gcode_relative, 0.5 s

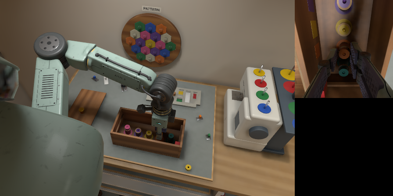R 518 -218 67, 1 0 -100, 100 0 1, 25. Base. Camera 70 -277 788, 64 15 -76, 23 -97 0

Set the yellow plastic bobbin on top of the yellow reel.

G91 G1 X-0.8 Y-0.9 Z15.1 A0.0 B0.0 C0.0 S27.2
